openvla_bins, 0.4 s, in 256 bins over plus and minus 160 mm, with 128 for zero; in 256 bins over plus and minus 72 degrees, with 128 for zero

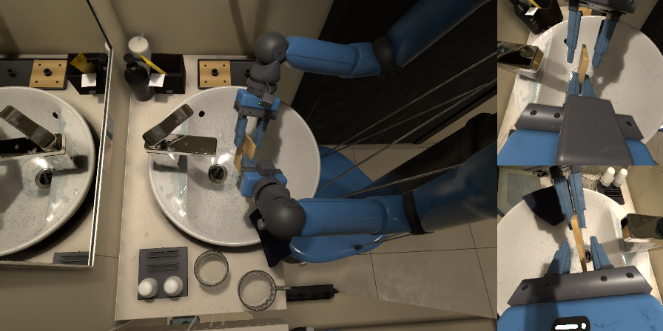R -3 -59 801, -24 88 42, -92 -7 -38, 38. L -1 -9 783, -30 -48 83, 92 7 37, 7. Camera 909, 8 -32 -95

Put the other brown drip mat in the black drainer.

128 128 128 128 128 128 1 128 128 128 128 128 128 0
